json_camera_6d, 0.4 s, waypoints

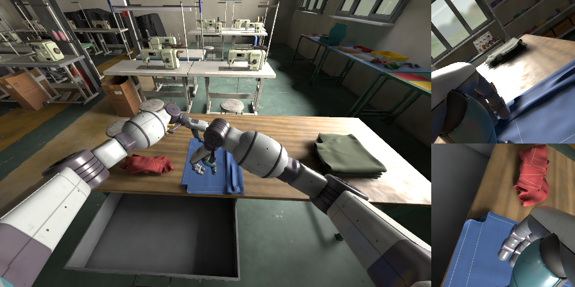R -41 136 698, 29 72 63, -91 1 41, 44, tips 21 26 153, 30 90 155, 6 91 155. L -47 -20 856, 37 66 65, -93 23 28, 35, tips 21 -30 153, 30 -86 154, 6 -86 154. Base. Head 0 45. Camera 1471, 0 -71 -71
{"right": {"position": [-0.041, 0.136, 0.698], "rotation": [-0.291, 0.695, -0.657, -0.911, 0.008, 0.412], "gripper": 0.044, "thumb": [0.021, 0.026, 0.153], "index": [0.030, 0.090, 0.155], "middle": [0.006, 0.091, 0.155]}, "left": {"position": [-0.047, -0.020, 0.856], "rotation": [-0.036, 0.711, -0.703, -0.930, 0.234, 0.284], "gripper": 0.035, "thumb": [0.021, -0.030, 0.153], "index": [0.030, -0.086, 0.154], "middle": [0.006, -0.086, 0.154]}, "base": [0.000, 0.000, 0.000], "head": [0.000, 0.786]}

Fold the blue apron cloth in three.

{"right": {"position": [-0.056, 0.142, 0.684], "rotation": [-0.713, 0.527, -0.463, -0.682, -0.368, 0.632], "gripper": 0.045, "thumb": [0.022, 0.025, 0.153], "index": [0.030, 0.091, 0.155], "middle": [0.006, 0.091, 0.155]}, "left": {"position": [-0.070, -0.034, 0.867], "rotation": [-0.108, 0.703, -0.703, -0.959, 0.112, 0.259], "gripper": 0.036, "thumb": [0.022, -0.030, 0.153], "index": [0.030, -0.087, 0.154], "middle": [0.006, -0.087, 0.154]}, "base": [0.000, 0.000, 0.000], "head": [0.000, 0.786]}
